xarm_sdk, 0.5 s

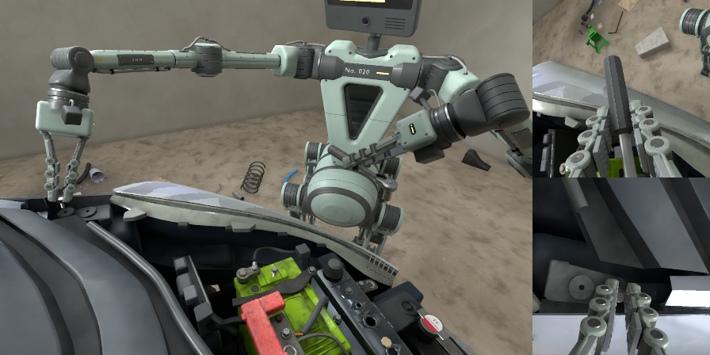R 811 -489 930, 51 5 -86, 62 -72 32, 9. L 548 27 963, -18 -72 -67, -71 57 -42, 19. Camera 1081 26 1265, -77 -28 -57, -35 94 1
right.set_servo_cartesian([811.0, -489.2, 930.2, 159.4, -23.5, 49.2])
right.set_gripper_position(65)
left.set_servo_cartesian([547.7, 27.5, 963.2, -148.2, -37.5, -149.6])
left.set_gripper_position(140)

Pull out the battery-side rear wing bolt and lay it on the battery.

right.set_servo_cartesian([808.3, -486.8, 935.0, 159.4, -23.5, 49.1])
right.set_gripper_position(0)
left.set_servo_cartesian([547.7, 27.6, 963.6, -148.2, -37.4, -149.6])
left.set_gripper_position(0)
